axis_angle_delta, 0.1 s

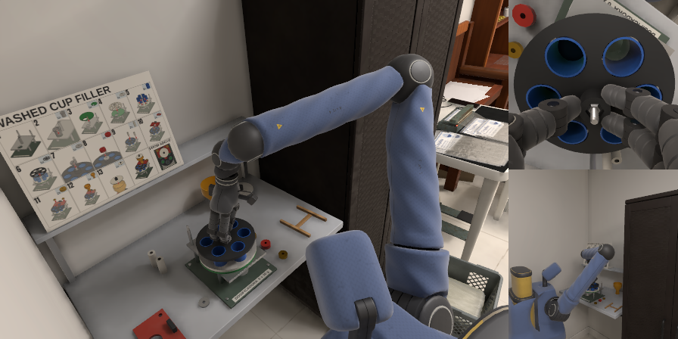R 543 -18 164, 13 11 -99, -57 82 1, 19, tips 0 -23 176, 15 17 177, -15 20 178. Base. Camera -143 290 838, 71 -45 -54, -58 -81 -10

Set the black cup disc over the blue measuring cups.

position: 0.0 0.0 0.0; rotation: -0.02 -0.70 0.71 0.4; gripper: 0.4; thumb: 0.0 1.0 -0.3; index: 0.0 -0.8 -0.3; middle: 0.0 -0.9 -0.4
